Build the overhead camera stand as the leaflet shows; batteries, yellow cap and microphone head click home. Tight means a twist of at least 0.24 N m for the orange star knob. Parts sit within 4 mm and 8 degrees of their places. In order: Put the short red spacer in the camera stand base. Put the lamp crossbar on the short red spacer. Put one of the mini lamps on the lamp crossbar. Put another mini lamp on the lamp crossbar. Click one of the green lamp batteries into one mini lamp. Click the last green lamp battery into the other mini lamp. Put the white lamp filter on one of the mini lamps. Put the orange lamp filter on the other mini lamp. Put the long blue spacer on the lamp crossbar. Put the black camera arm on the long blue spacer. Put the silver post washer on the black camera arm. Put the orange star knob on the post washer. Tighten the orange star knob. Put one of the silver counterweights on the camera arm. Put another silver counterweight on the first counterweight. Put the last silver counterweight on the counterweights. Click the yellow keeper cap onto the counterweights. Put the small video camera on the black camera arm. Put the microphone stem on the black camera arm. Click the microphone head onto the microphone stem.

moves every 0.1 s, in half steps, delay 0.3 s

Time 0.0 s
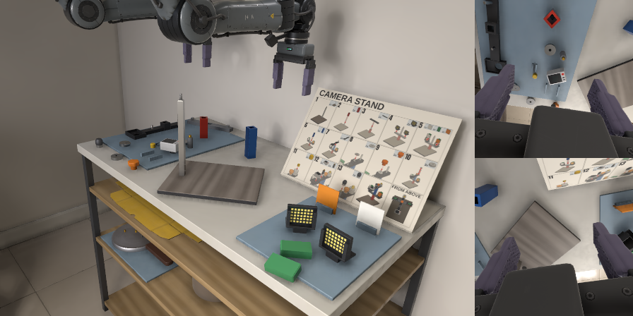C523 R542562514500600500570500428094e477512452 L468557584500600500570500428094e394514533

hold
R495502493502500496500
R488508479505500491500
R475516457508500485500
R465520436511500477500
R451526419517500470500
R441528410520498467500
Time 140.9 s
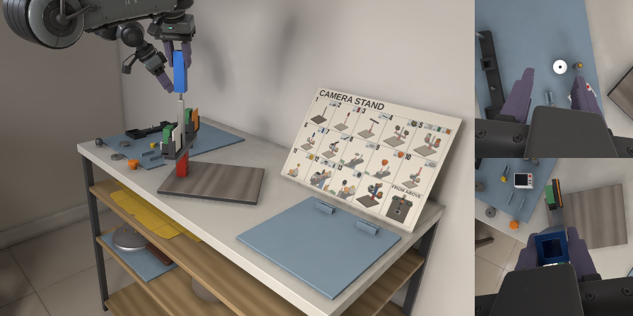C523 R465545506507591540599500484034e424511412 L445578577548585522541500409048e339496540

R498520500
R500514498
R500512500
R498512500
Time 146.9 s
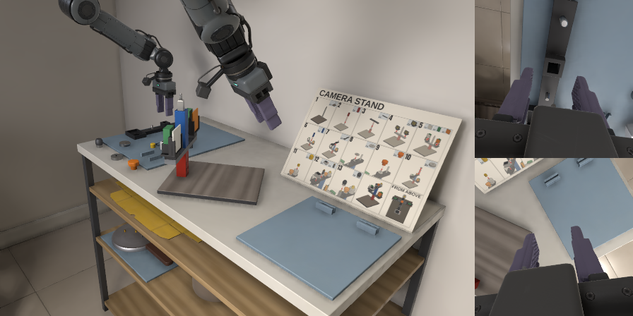C523 R522563444548585522541500409043e471471357 L432612613500600500569500428051e381511558

L498528500
L500538500
L500542500
L500538500
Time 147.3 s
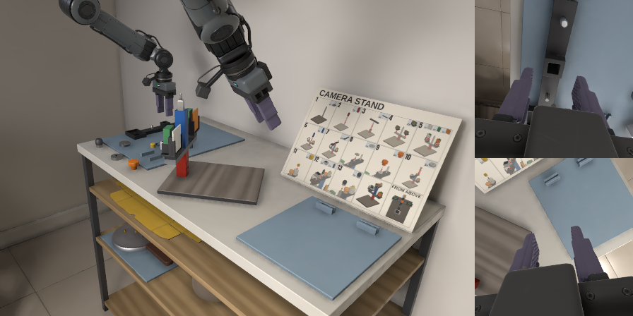C523 R522563444548585522541500409043e471471357 L432613613500600500569500428051e381511558

L500532500
L500524500
L500516500
L498508500
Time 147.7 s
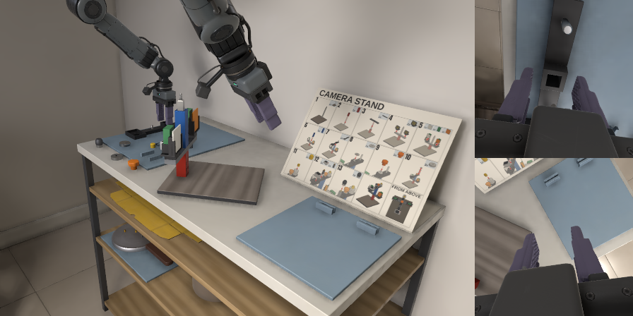C523 R522563444548585522541500409043e471471357 L432621613500600500569500428051e386511562

hold
hold
L500500500500498500460
L500500500500498500460
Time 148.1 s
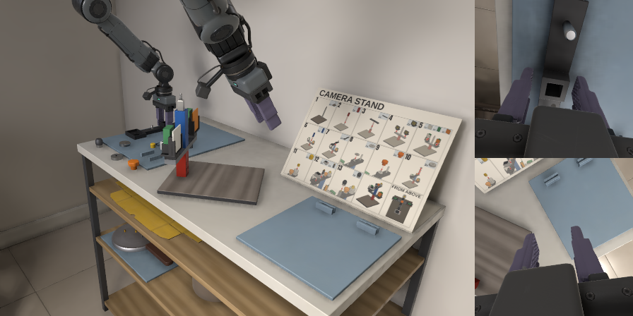C523 R522563444548585522541500409043e471471357 L432625613500600500569500428051e388510564

L500500500500500500460
hold
hold
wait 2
L500500500500500500460
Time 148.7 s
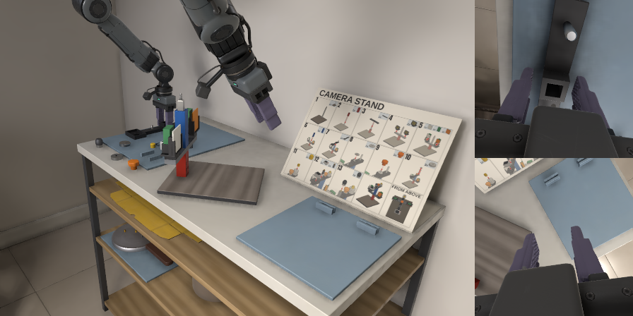C523 R522563444548585522541500409043e471471357 L432625613500600500570500428051e388510564

L500500500500500500469
hold
hold
hold
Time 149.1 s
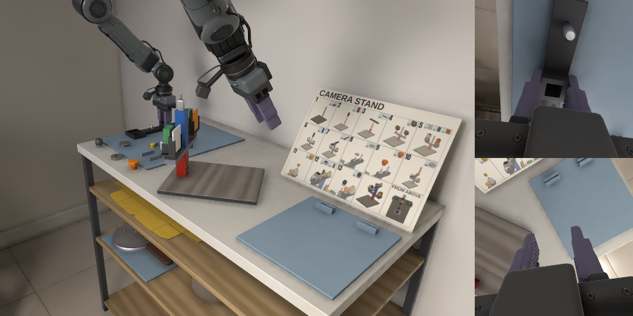C523 R522563444548585522541500409043e471471357 L432625613500600500570500428030e388510564

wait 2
L500484500
L500464500
R500500500 L500448500
L500438500
L500446500
L500464500
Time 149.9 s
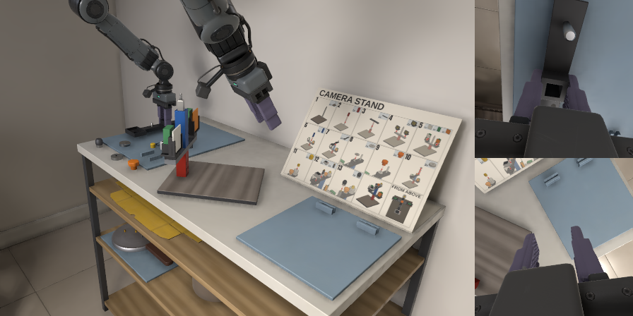C523 R522563444548585522541500409043e471471357 L432622613500600500570500428030e385511562

L500482500
L500494500
hold
hold
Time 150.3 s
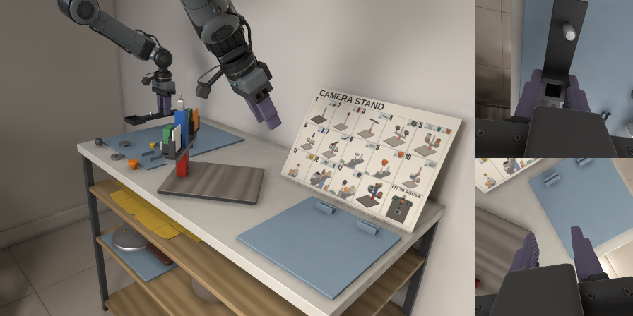C523 R522563443548585522541500409043e471471357 L432611613500600500570500428030e380511557

B501496504
B503486517
B505473534
B508461549
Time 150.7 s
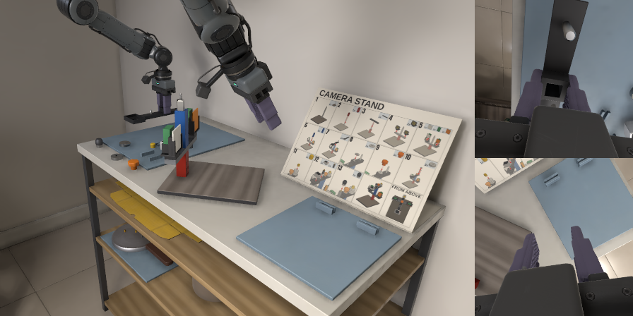C523 R522563444548585522541500409043e471471357 L432610613500600500570500428030e380511557

B511452559
B513448564
B513449564
B511454557
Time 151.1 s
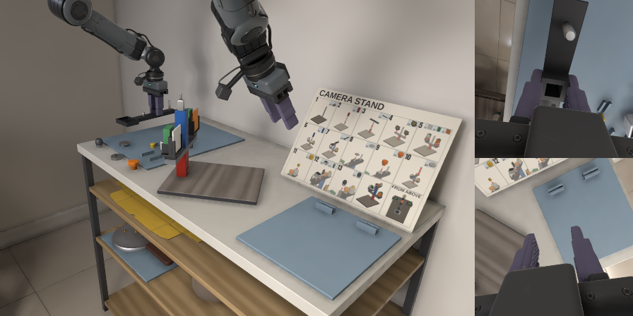C523 R533563446545585527551500414043e489471355 L424610604500600500578500437030e379511545

B508463546
B505476531
B502490514
hold
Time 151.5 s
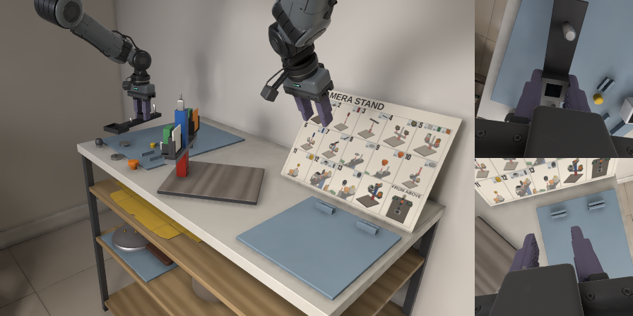C523 R551563452540585535566500425043e525471355 L415610587500600500588500452030e382511521

hold
hold
hold
hold
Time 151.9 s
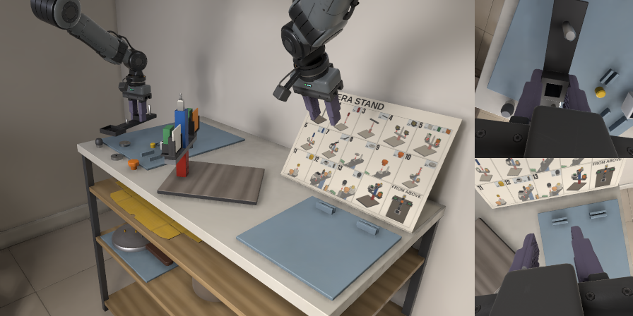C523 R554563455538585537569500428043e536471356 L413610584500600500590500456030e383511514

L505486493504494500500
L511472487512486499500
L519454474520474498500
L526436463524464497500
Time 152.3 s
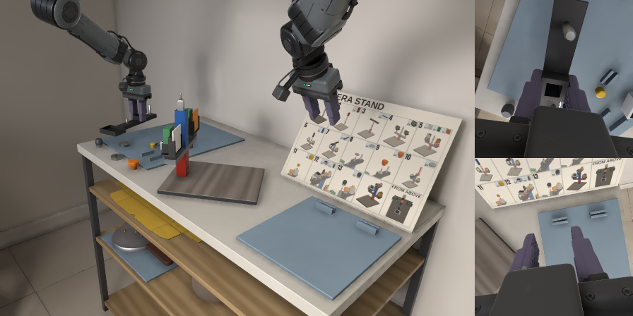C523 R554563455538585537569500428043e536471356 L413610584500600500590500456030e383511514

L537416452523456493500
L542402443521450492500
L543398439513446488500
L543398435505446487500
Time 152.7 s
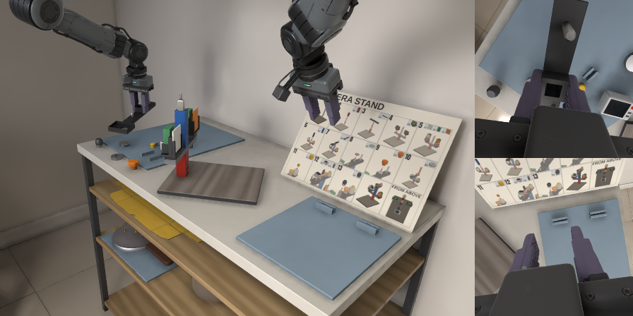C523 R554563455538585537569500428043e536471356 L418598578500599516597503478030e378511499

L543398435499446488500
L543400435495446489500
L546406430492444487500
L551414422490442487500
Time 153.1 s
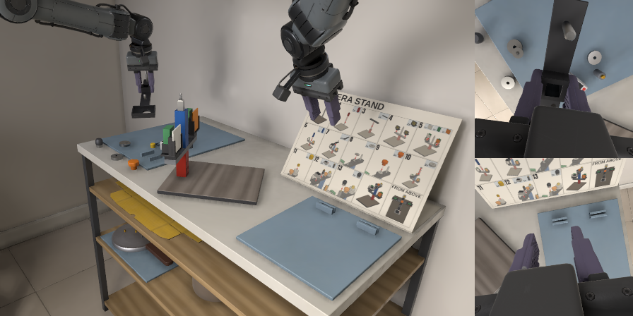C523 R555563455538585537569500428043e536471356 L428575564500597524598495518030e370507483

L556434411489442489500e466488605
L561458402487442491500e495498597
L567486396485442494500e524510574
L568504392485442494500e548520547
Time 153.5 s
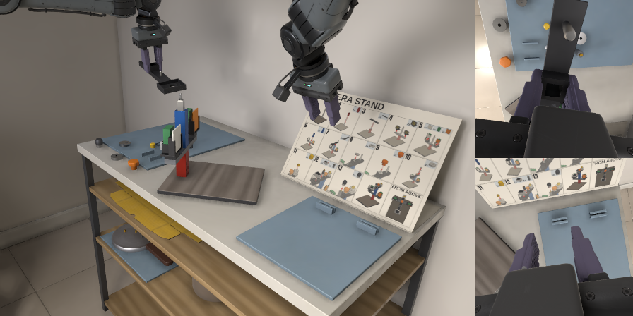C523 R554563455538585537569500428043e536471356 L437557549501598519583488554030e359503494

L568514392485444494500
L565520396485448496500
L558518411486456498500
L546516430490466499500
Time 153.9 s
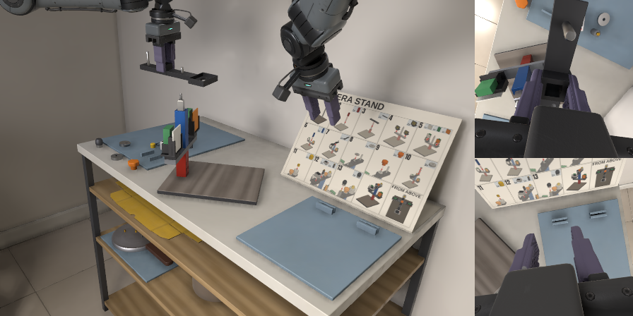C523 R554563455538585537569500428043e536471356 L451552527500599510551491585030e362504512

L526520461494480499500
L511524487498492498500
L502516498
L500506500500500500500
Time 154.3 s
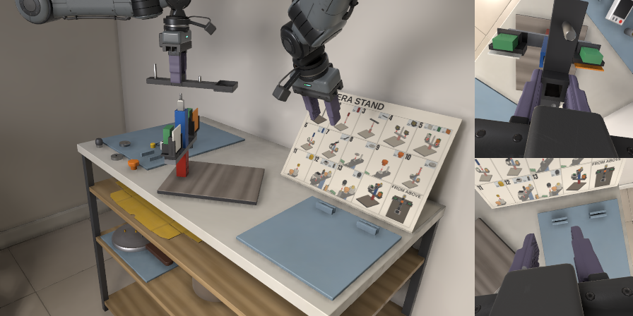C523 R555563455538585537569500428043e536471356 L464557506500600501518499598030e375509512

hold
hold
L500510500
L502520500
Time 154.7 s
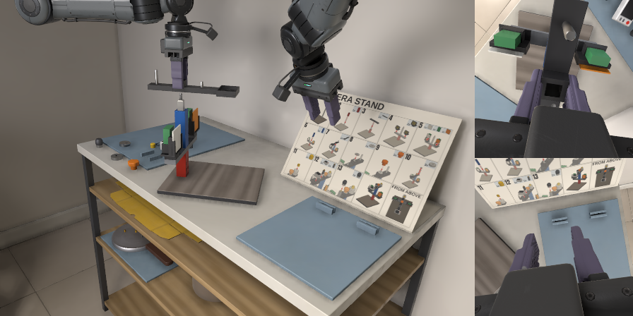C523 R554563455538585537569500428043e536471356 L464560505501600500516500599030e375510510

L502524498
L502522500
L502518500
L500516500
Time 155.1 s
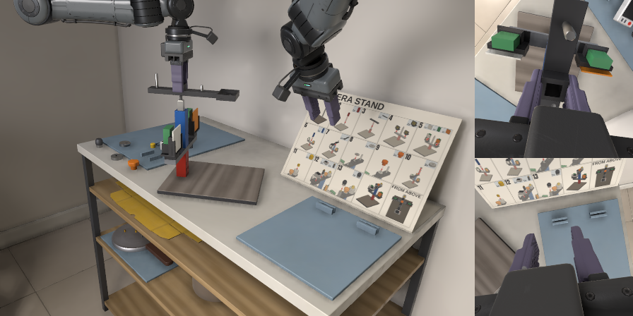C523 R554563455538585537569500428043e536471356 L464562505500600500516500599030e376510508

L500512500
L500510500
hold
hold
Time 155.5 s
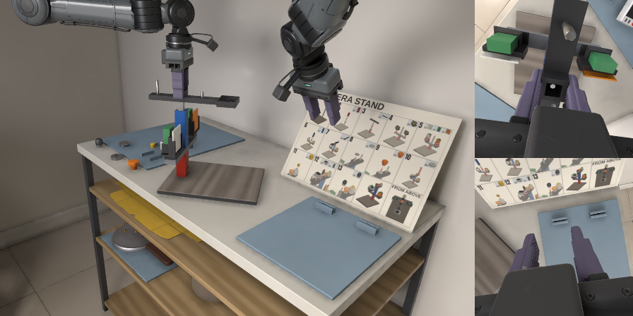C523 R554563455538585537569500428043e536471356 L465567505501600500516500599030e376510506

hold
L500506500
L500512500
L498514500
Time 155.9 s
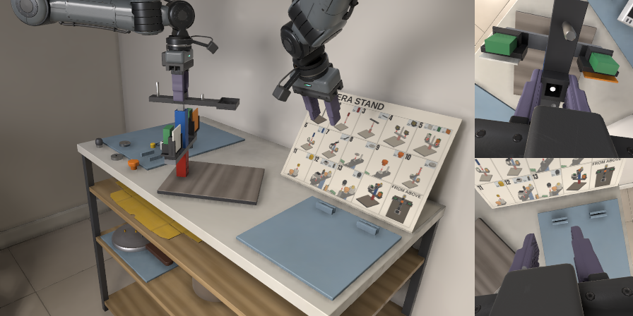C523 R554563455538585537569500428043e536471356 L465568505501600500516500599030e376510505

L498516502
L498516502
L498514500500500502513
hold
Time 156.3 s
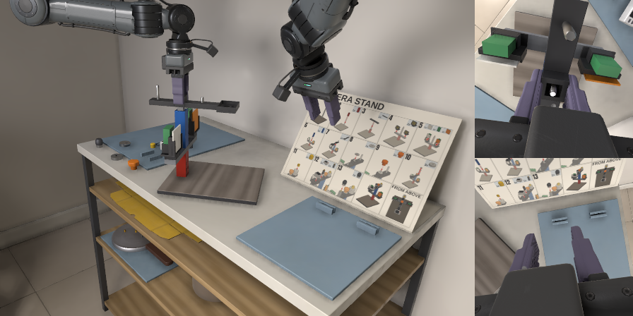C523 R555563455538585537569500428043e536471356 L465571505501600500516500599030e376510503

hold
hold
hold
hold
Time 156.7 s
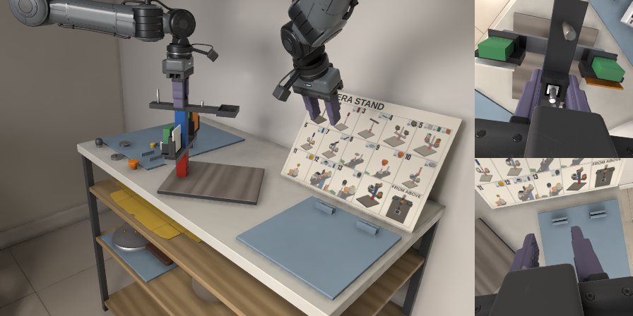C523 R555563455538585537569500428043e536471356 L465573505500600500516500599030e376511502

L502498500
L502484500
L498468502
L481454506500510500500
L457448507500522500500
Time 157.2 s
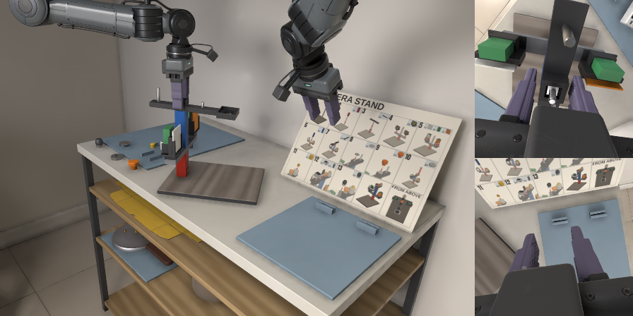C523 R554563455538585537569500428043e536471356 L465573505500600500516500599043e376511502

L421456511500538500500
L393470518500554500500
L391488529500562500500
L406508539500562500500e425448392
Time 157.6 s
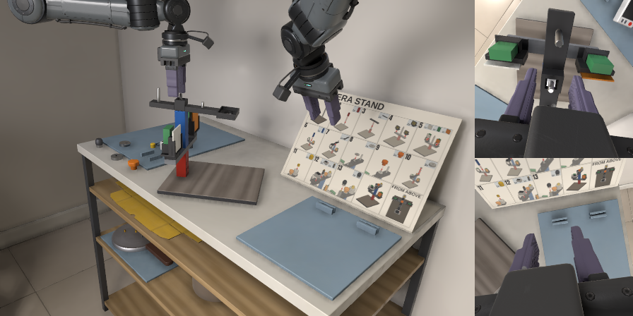C523 R555563455538585537569500428043e536471356 L460564506500600500524500597043e371509507

L425536553502562500500e478464345
L437560566502562500500
L444578577502562502500
L451588580502562502500
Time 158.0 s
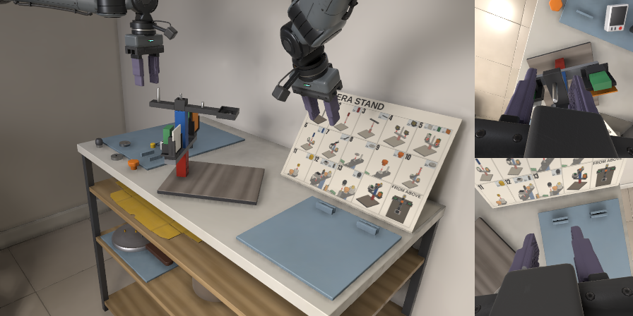C523 R554563455538585537569500428043e536470356 L440560511501600500559500581043e351498493

L455592582502562502500
L456594577500562500500e569540520
L459592579500562500500e539542556
L459590579500560500500e513536579
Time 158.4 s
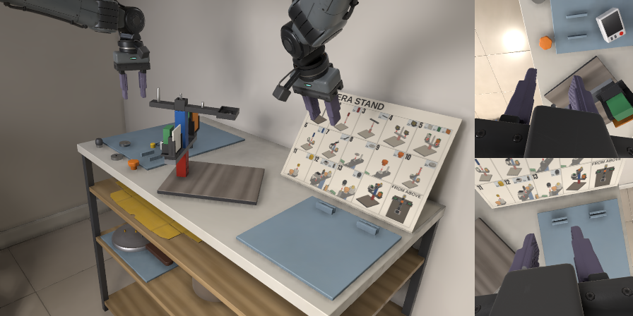C523 R555563455538585537569500428043e536471356 L425576528500600500592500540043e368498462

L459588579500560500500
L460582575502556500500
L465570564502548500500
L473556549500540500500
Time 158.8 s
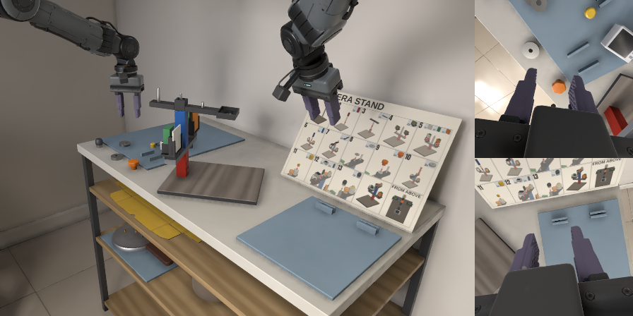C523 R554563455538585537569500428043e536471356 L416597545500600500600500493043e378506472

L482538534500528500500
L488524521500518500500
L493512511
hold
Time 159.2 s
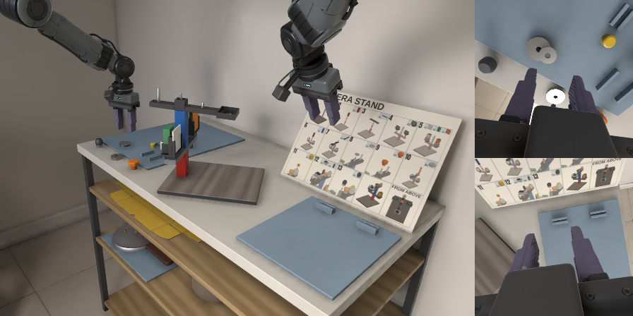C523 R554563455538585537569500428043e536471356 L408613560500600500590500456043e374510493

hold
hold
L500514498
L502530498
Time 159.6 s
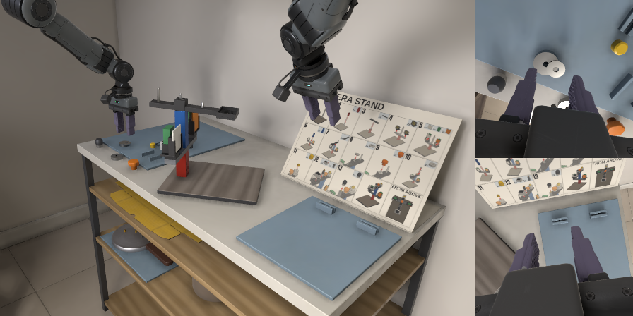C523 R554563455538585537569500428043e536471356 L407616563500600500586500449043e374510498

L502536498500498500500
L500534498
L500526498
L500518500
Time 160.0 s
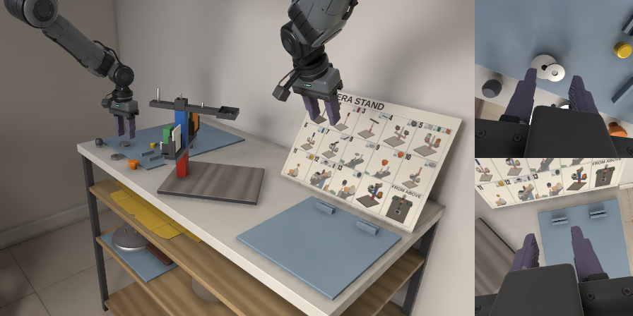C523 R554563455538585537569500428043e536471356 L407620562500600500586500449043e375510499

L500510500
hold
hold
L500500500500500500460
